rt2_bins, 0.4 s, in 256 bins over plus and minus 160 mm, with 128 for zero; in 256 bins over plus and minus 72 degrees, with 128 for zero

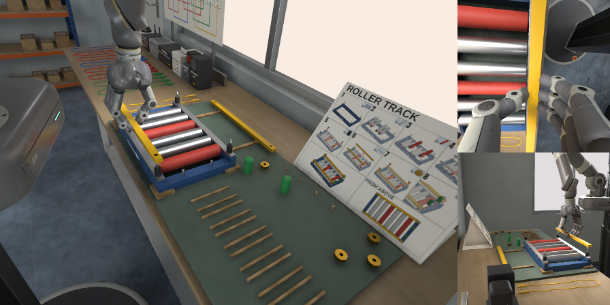R 264 351 957, -7 -2 -100, -94 -34 8, 14, tips 0 -20 175, 30 17 178, 0 17 178, -30 17 178. Base. Camera 341 -391 1363, 24 78 -58, 97 -24 8

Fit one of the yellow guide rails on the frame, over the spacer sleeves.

0 128 128 122 129 126 128 254 128 128 128 128 128 128 128 128 128 128 128 128 128 128 128
